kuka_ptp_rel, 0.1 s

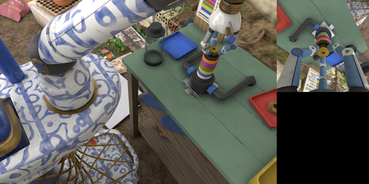R joints 60 45 64 98 -45 67 -93, 513 -137 992, 0 -1 -100, -34 94 -1, 25, tips 0 -19 146, 18 10 146, -19 11 146. Torso joints 559. Base. Camera 9 -431 1499, 33 47 -82, 83 -56 0

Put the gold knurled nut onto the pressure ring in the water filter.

PTP_REL {A1 -0.97, A2 -1.48, A3 -2.29, A4 0.06, A5 2.46, A6 -1.30, A7 10.32}
GRIP(10.6)
